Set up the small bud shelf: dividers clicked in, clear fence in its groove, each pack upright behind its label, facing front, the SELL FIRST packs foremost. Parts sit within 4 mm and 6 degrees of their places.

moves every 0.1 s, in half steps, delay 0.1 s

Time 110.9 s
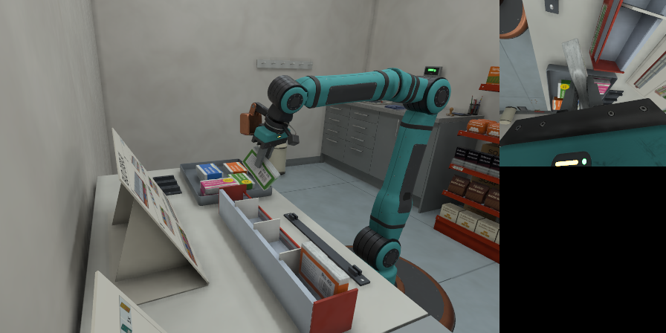C519 R508573469477595521431500427017

R464460462472528474500
R463468461471528475500
R463476461469526477500
R461486460468526476500
R463494461467526478500
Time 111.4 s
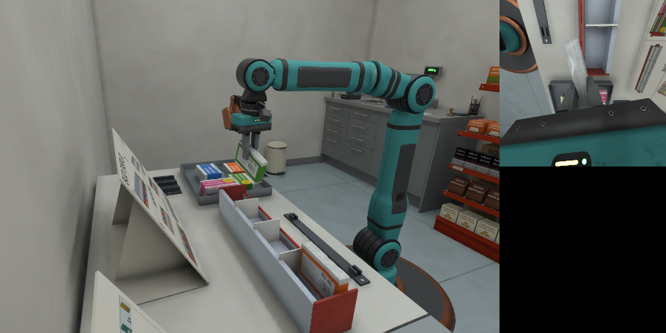C519 R500566461499600501418500443017

R463504461466526479500
R464514462468524483500
R472526469475518487500
R482530480484512492500
R493522491490506497500
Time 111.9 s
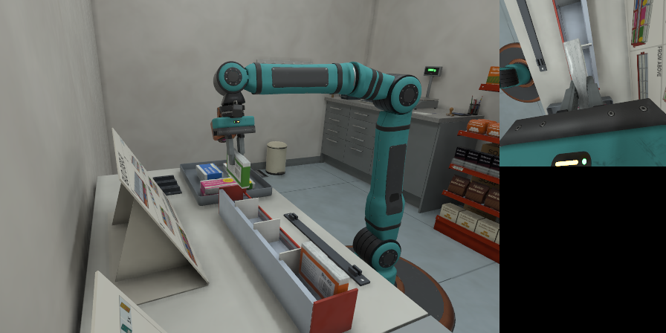C519 R491569453511597477409501459017

hold
R503500499
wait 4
R504496500
hold
hold
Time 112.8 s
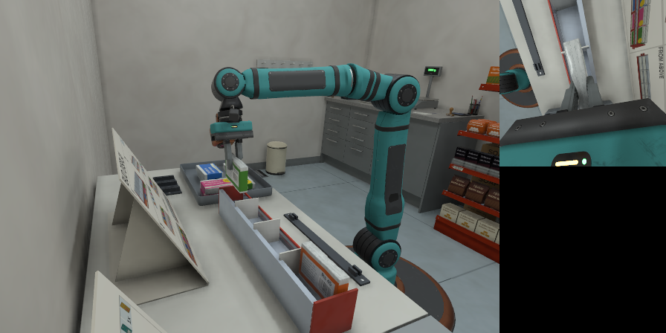C519 R491571452512596474408500461017

R503510499
R503524499499502502500
R505532499
R505530499501502503500
R506518494501502503500
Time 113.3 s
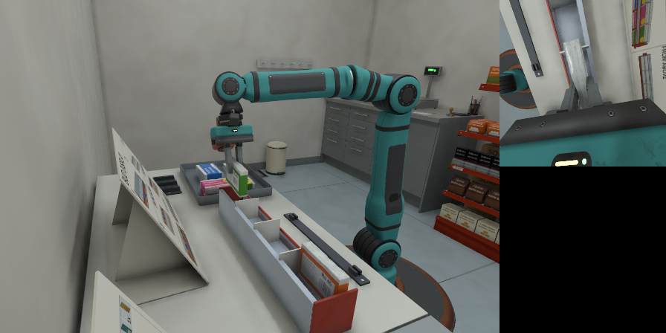C519 R491575452511596473408500461017

R506510490
R507512492497500501500
R505522499495500497500
R500538504
R499550506
